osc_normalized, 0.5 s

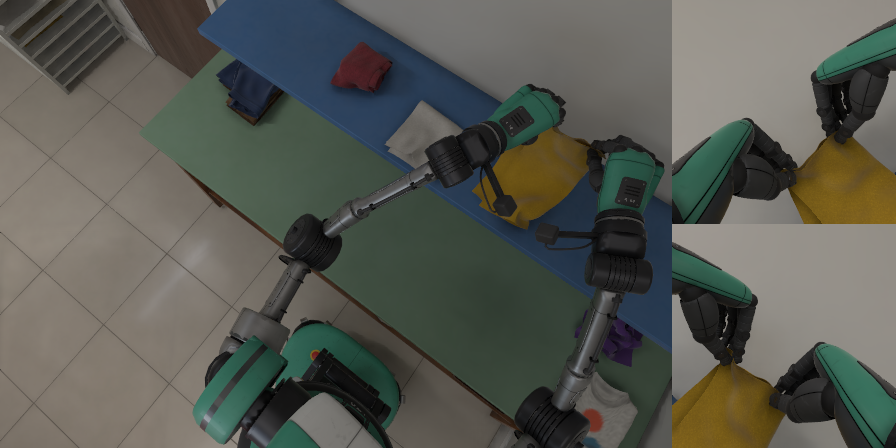R 705 -48 628, 71 28 -65, 60 24 76, 0, tips 19 40 125, 20 53 126, 4 48 126, -12 45 121, -28 49 109. L 706 42 628, 71 -29 -64, -59 25 -77, 0, tips 15 -38 125, 23 -50 126, 4 -47 126, -12 -47 122, -28 -49 110. Base. Camera 208 121 1219, 21 17 -96, 61 -80 0

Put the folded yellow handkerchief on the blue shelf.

[0.259, 0.000, -0.150, 0.000, 0.000, 0.000, 1.00, 0.000, 0.000, 0.000, 0.000, 0.000, 0.000, 0.000, 0.000, 0.000, 0.000, 0.000, 0.000, 0.000, 0.000, 0.000, 0.252, 0.001, -0.156, 0.000, 0.000, 0.000, 1.00, 0.000, 0.000, 0.000, 0.000, 0.000, 0.000, 0.000, 0.000, 0.000, 0.000, 0.000, 0.000, 0.000, 0.000, 0.000, 0.000, 0.000, 0.000]
